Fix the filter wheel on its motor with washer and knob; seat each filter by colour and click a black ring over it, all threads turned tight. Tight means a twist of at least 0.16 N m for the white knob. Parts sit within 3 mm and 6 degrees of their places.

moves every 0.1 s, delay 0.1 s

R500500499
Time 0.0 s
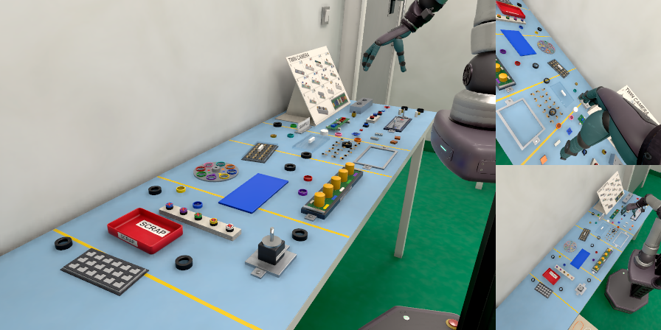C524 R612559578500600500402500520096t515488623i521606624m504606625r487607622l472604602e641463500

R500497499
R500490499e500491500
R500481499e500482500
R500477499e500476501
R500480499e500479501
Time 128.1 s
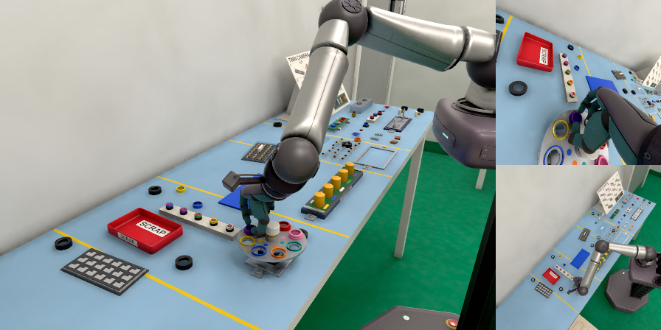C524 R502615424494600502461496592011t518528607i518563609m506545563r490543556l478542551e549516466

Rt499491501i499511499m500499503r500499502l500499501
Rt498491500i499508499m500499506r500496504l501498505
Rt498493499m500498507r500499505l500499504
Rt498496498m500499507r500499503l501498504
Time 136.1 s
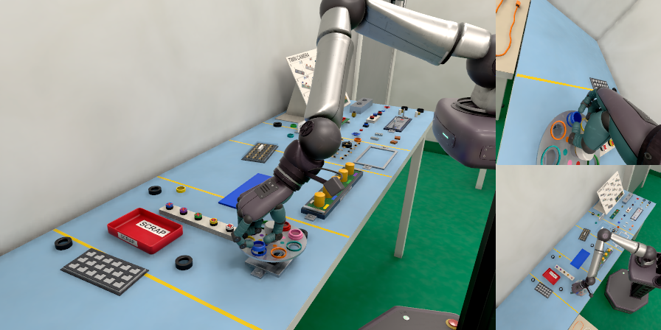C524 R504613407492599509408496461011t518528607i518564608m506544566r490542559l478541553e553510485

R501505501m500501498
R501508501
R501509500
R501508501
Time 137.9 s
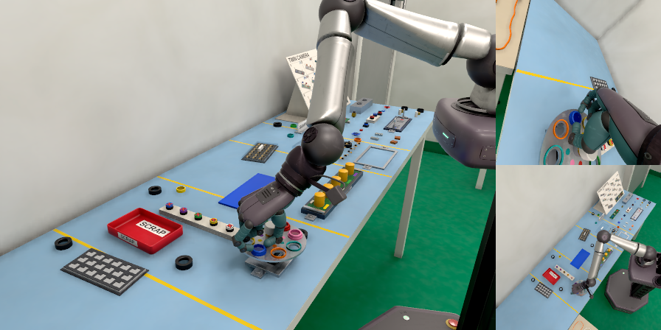C524 R504615407491599512408496461012t517527607i518565609m506545562r490543556l478542550e552512484

Ri499508499m500499507r500499504l500499503
Ri500504499m500498507l501498506
Rm500500506r500499506l501499504
R501496501m500500505r500499505
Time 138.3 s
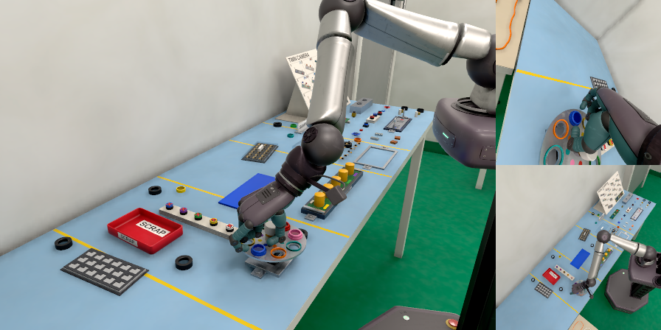C524 R504615407491599512408496461022t516521607i517573608m506543569r490541560l478540555e552512484

R501491501r500500504l500500502
R501483501m500500503r500500502
R501475501r500500502e506484504
R498467506500501500500l501500502e509479508
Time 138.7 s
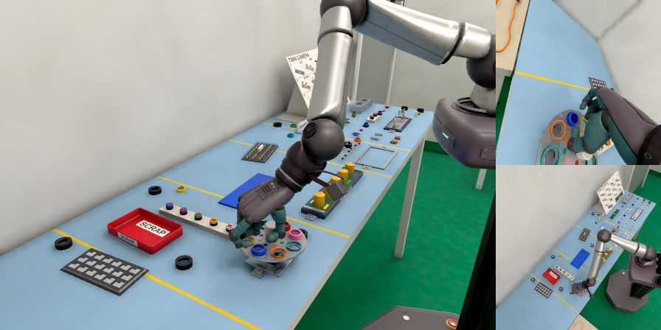C524 R504612407491599512408496461022t516521607i517572608m506543574r490541564l478540557e553510484

R492461516499503500500
R481463533499507500500
R470472551498511499500l500499501
R462483565497515499500e515491534
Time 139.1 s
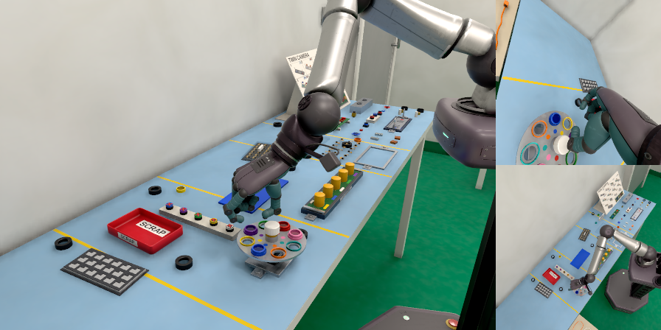C524 R500600413492599511406496465022t516521607i517572608m506543574r490541566l479540559e556502488

R457491573497516499500e513499536
R456496575496517499500e511505534
R456498576496517499500e510507530
R456499576496517500500e508510526
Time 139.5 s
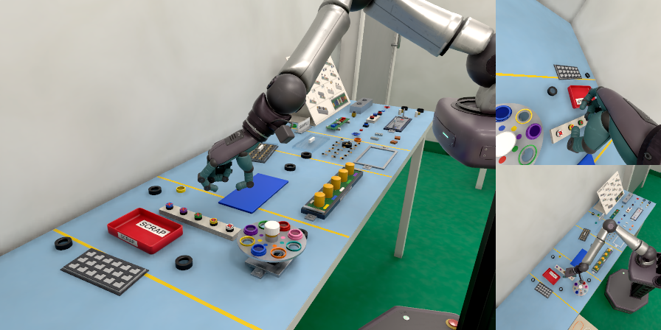C524 R486597437495599509402497483022t516521607i517572608m506543574r490541566l478539559e561500499

R456499576497517500500e506513524
R456499576497517500500
R456499576497517500500
R456501575497516501500
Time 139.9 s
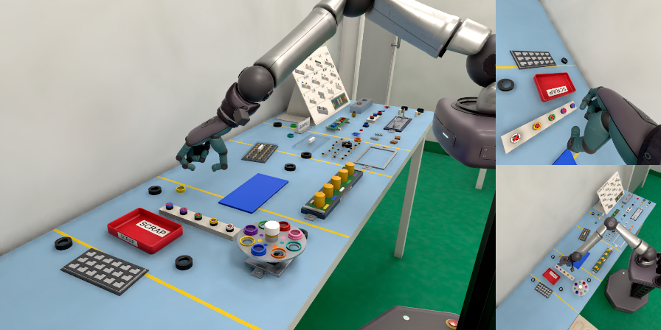C524 R472597462497600505400497502022t516521607i517572608m506543574r490541566l478539559e564503507

R457504575497516501500
R460516569497515501500
R465534561497514501500
R474549545498510501500
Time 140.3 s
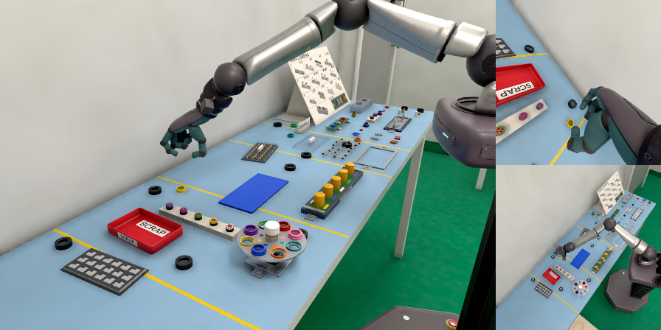C524 R458600486498600502402497520022t516521607i517572608m506543574r490541566l478539559e563512512

R485556528499507501500
R493550513
R498537504
R500522501
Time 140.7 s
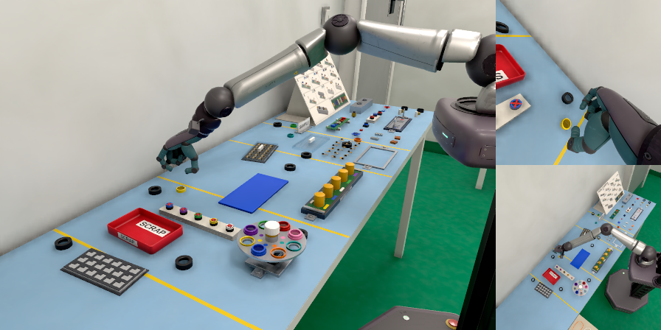C524 R452617495497600500404497528022t516521607i517572608m506543574r490541566l478539559e559526511

R501510500
R502504499
hold
hold
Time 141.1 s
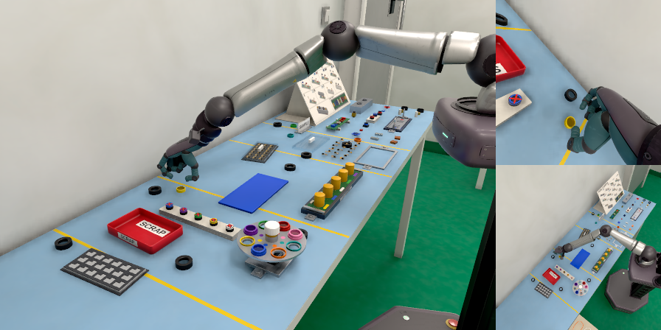C524 R452621495497600501404497528022t516521607i517572608m506543574r490541566l478539559e558530509

R501499500
R501500500
R501508500
R502517500
R502521500
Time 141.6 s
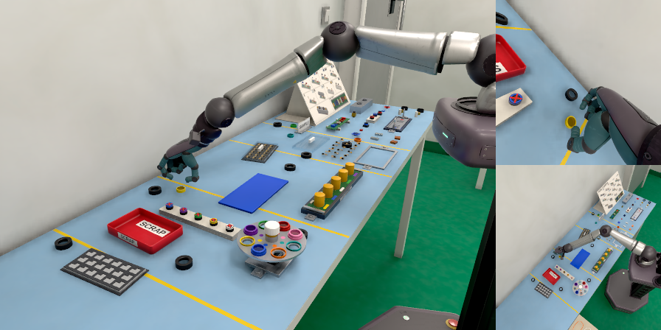C524 R452622495497600501404497528022t516521607i517572608m506543574r490541566l478539559e558530509

R502519500
R502512500
hold
hold
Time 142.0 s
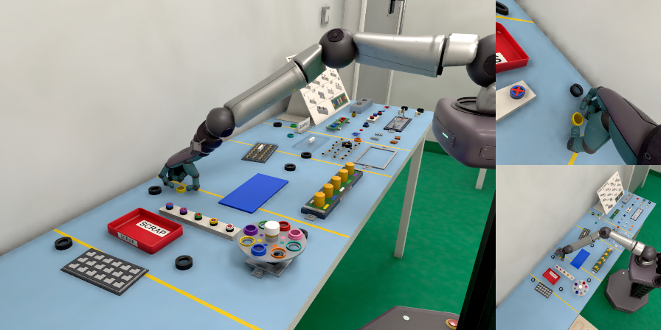C524 R453629495497600501404497528022t516521607i517572608m506543574r490541566l478539559e557534508

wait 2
Rt501506500i501495500
hold
Ri500495500
Ri500495500
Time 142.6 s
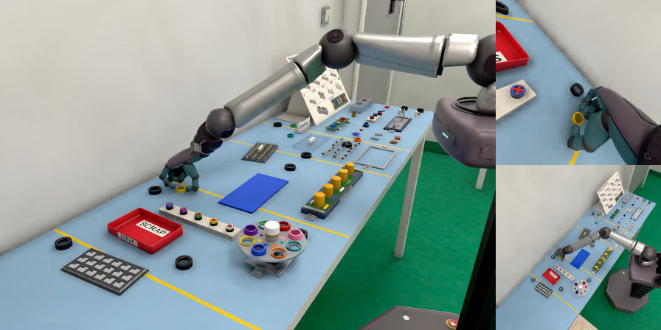C524 R453629495497600501404497528016t517525607i518569608m506543574r490541566l478539559e557535508

Ri500495500
Rt500501500i501495500
Rt500503500i501495500
Rt500501499i500499499
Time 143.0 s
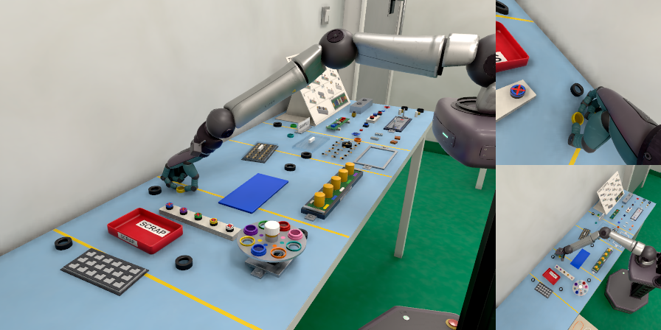C524 R453629495497600501404497528012t517527607i518564608m506543574r490541566l478539559e557535508

Rt500503498i500497498m500500498r500500498l501501498
Rm500500497r500500497
R501496500t500505498i501494498m500500497l501500497
R501490500m500500497r500500497l500500498
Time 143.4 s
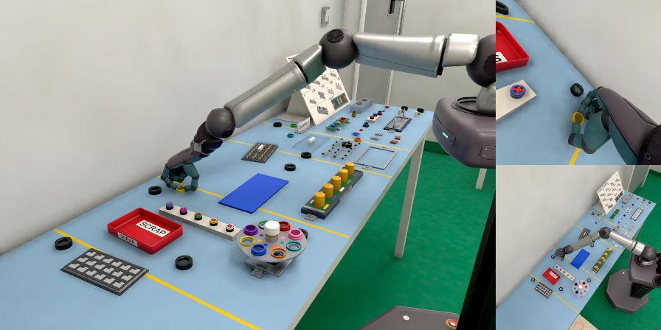C524 R453629495497600501404497528011t517528607i518564608m506543573r490541564l479539558e557535508

R501481501m500500497r500500497l500500498
R501473501m500500497l500500498
R502463499m500500497r500500497l501501498
R503454497
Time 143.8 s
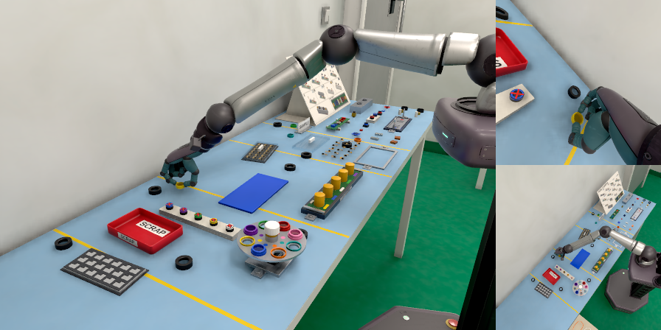C524 R453624495497600501404497528011t518528607i518564608m506543569r490541561l479539555e558532509

R507446489m500500497r500501497l500501498
R514440479e510459505
R522445464500501500500m500500497l500500498
R531459450500502500500m500501498r499501498l500501498
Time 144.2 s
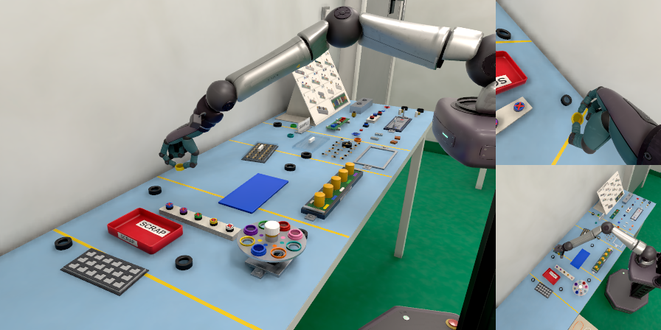C524 R454608492497600501404496528011t518528607i518564609m507543566r490541558l479541553e560520511

R537475438500502500500
R541488433500503500500
R542495431
R543499431500503499500
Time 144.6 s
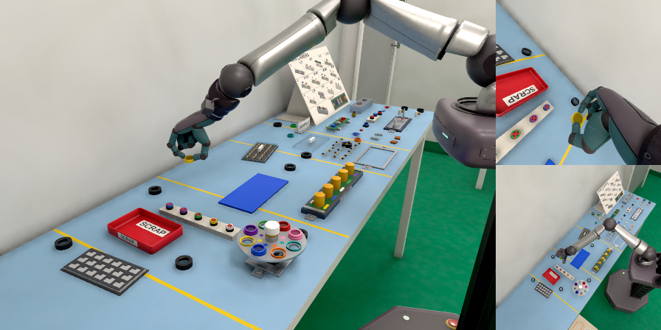C524 R464597474496600501405496530011t518528607i518564609m507544564r490542556l478542551e563506507

R543500431e492488471
R542500431500503499500e491492469
R542499431e490495467
R542499431500503500500
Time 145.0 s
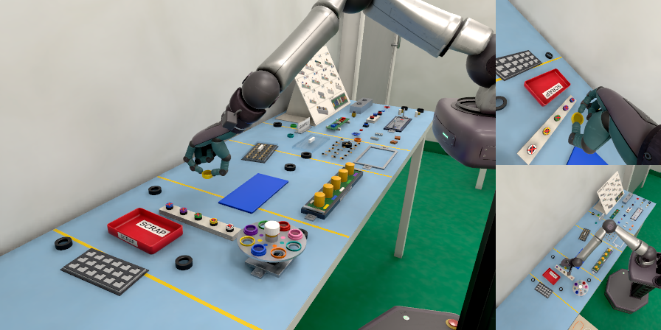C524 R478597451497600501406496533011t518528607i518564609m507544564r490542556l478542551e560501498

R542501432
R542504433500502500500
R537511441500502500500
R530519453
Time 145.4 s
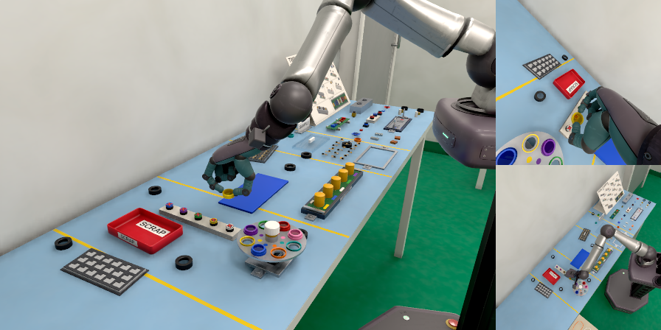C524 R491598428497600501407496536011t518528607i518564609m507544564r490542556l478542551e557499485

R520527469
R511530484
R505529495
R502525500e493519496
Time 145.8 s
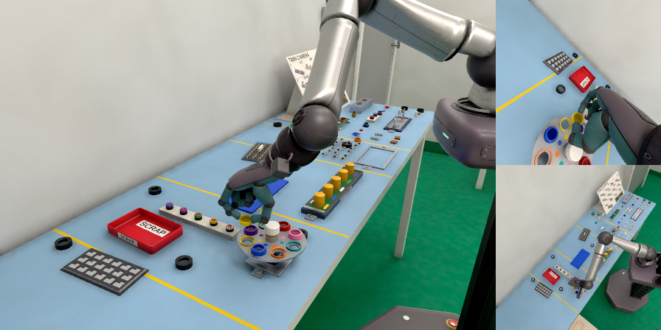C524 R499606415497600502407496537011t518528607i518564609m507544564r490542556l478542551e553504474

R501518501
hold
hold
hold
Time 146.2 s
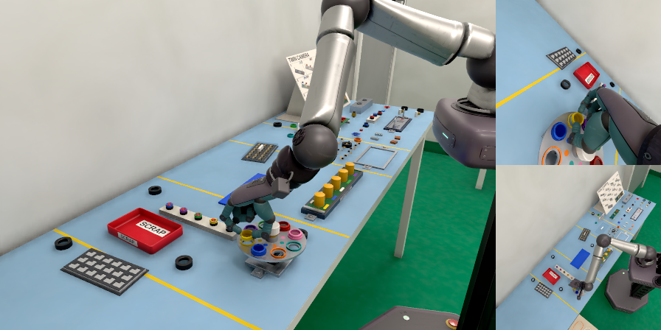C524 R499613415497600502407496537011t518528607i518564609m507544564r490542556l478542551e551509473

hold
R502500501492500502500t501507497i502490495r500501500
R503500502485500503500t501510495i503487493
R503501503486501503500i502487493
R502501502t500512495i502487493m500501499
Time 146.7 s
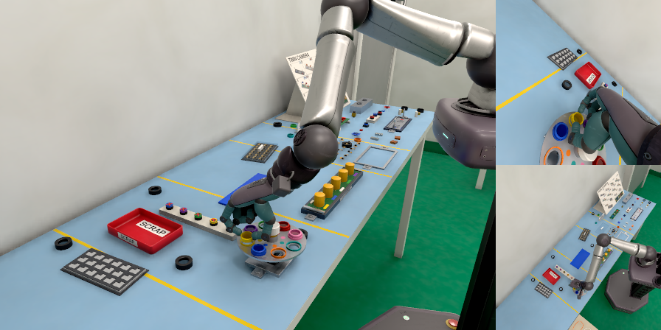C524 R499613414495600495407497537011t518528607i518564608m507544564r490543556l478542551e552509476

R501503500497500501500
R501505500
R501508501
R501509501
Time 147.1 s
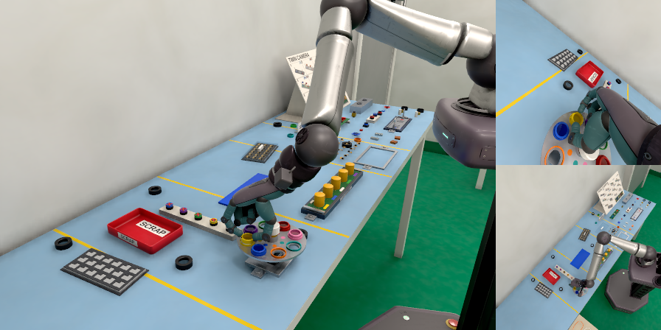C524 R499614414493599488407498538011t518528608i518563608m506545563r490543556l478542551e552510479

R501508501
hold
R502502501
R502499501
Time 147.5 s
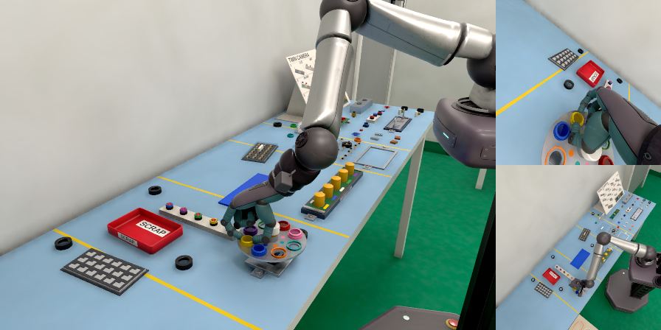C524 R499615414493599488407498537012t518528607i518564608m506545563r490543556l478542551e551511479

R502498501
hold
hold
R501499501
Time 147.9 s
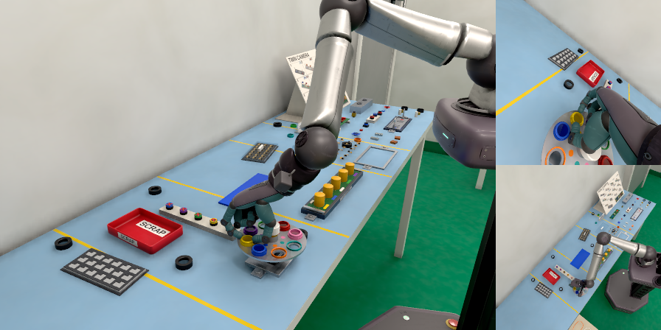C524 R499615414494599488407499538012t518528608i518563608m506545563r490543556l478542551e552510479

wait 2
Rt500506497i501493497
Rt500500499i500499500
Rt500498500i500502500
Rt500495501i500505500
Rt499491501i499510500m500499503r500499502l500499501
Rt498491500m500499506r500499504l501497503
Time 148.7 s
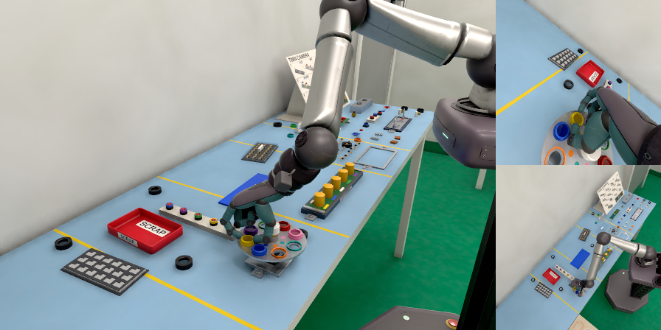C524 R499615414493599488407498538016t518524608i518567608m506545563r490543556l478542551e552510479

Rt498494499i499504500l501498505
Rt498498498m500500506r500499506l500499503
R501496501t498500498m500500505r500499505l500500502
R502490501t498501498m500499505r500499505l500500502
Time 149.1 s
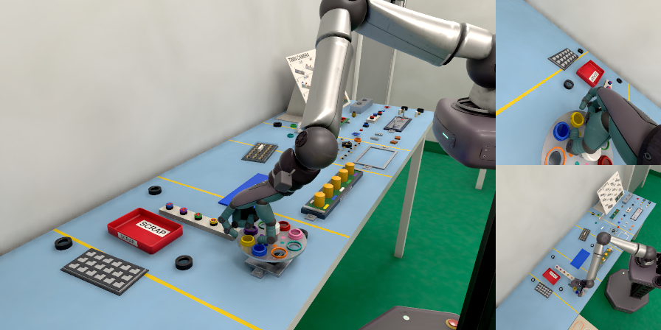C524 R499615414494599488407499538026t517517607i517572608m506544570r490541562l478539555e551510479

R502482501i499500500r500500502
R501473501t499501499r500500502l500500502e506486508
R503466507t501501499
R506462517500501500500t501502500l501500502
